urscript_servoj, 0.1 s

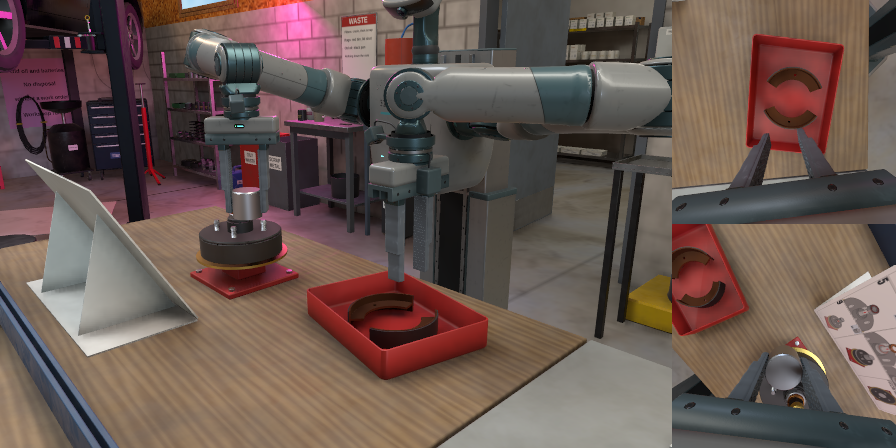R joints 108 9 -99 90 -73 84 29, 580 55 185, 1 0 -100, 76 -65 1, 54. L joints 108 70 -102 120 -83 91 -35, 490 399 137, 0 0 -100, -99 -10 0, 47. Torso joints 644. Camera 1043 963 437, -57 -77 -28, -80 60 -2
servoj([1.8899, 0.1501, -1.7231, 1.5721, -1.2692, 1.4660, 0.5146]) # right
rq_move(147) # right
servoj([1.8786, 1.2209, -1.7750, 2.0877, -1.4399, 1.5918, -0.6106]) # left
rq_move(161) # left
set_torso([0.644])

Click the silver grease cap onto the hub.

servoj([1.9399, 0.2641, -1.6969, 1.6809, -1.2276, 1.5093, 0.5148]) # right
rq_move(167) # right
